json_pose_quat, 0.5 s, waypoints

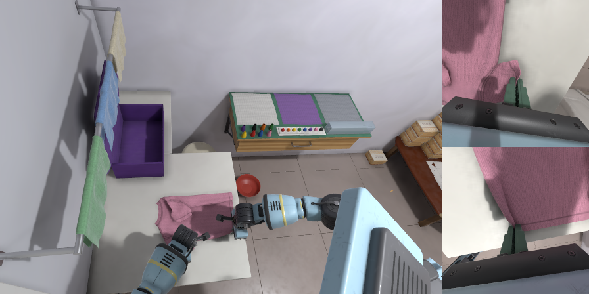R 422 70 14, 1 0 -100, 98 -20 1, 3. L 402 302 14, 0 1 -100, -98 20 0, 3. Base. Camera 172 377 1139, 50 -28 -82, -31 -94 13
{"right": {"position": [0.422, 0.070, 0.014], "rotation": [0.004, 0.775, 0.632, 0.003], "gripper": 0.003}, "left": {"position": [0.402, 0.302, 0.014], "rotation": [0.003, -0.633, 0.774, 0.001], "gripper": 0.003}, "base": [0.000, 0.000, 0.000]}

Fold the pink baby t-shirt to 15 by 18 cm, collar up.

{"right": {"position": [0.425, 0.069, 0.016], "rotation": [0.003, 0.775, 0.632, 0.002], "gripper": 0.001}, "left": {"position": [0.406, 0.303, 0.023], "rotation": [0.003, -0.633, 0.774, 0.003], "gripper": 0.002}}
